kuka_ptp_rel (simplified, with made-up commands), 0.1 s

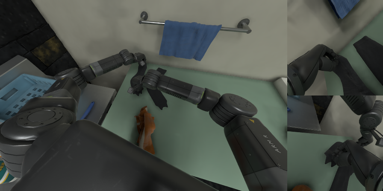R joints 72 -5 -89 84 48 -56 36, 397 238 75, 3 4 -100, 50 86 5, 0, tips 17 48 121, 21 57 126, 4 52 124, -12 49 122, -27 51 110. L joints 55 51 -59 82 40 -38 34, 639 324 74, 30 -3 -95, -95 10 -30, 0, tips 17 -48 120, 22 -61 125, 4 -56 124, -13 -54 122, -28 -57 109. Torso joints 299. Base. Head 26 54. Camera 75 35 577, 49 25 -83, 43 -90 -1

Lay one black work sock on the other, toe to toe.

R: PTP_REL {A1 0.81, A2 1.20, A3 0.19, A4 1.22, A5 0.90, A6 -0.19, A7 -0.12}
L: PTP_REL {A1 -0.22, A2 0.20, A3 0.08, A4 1.42, A5 -2.01, A6 0.43, A7 1.89}
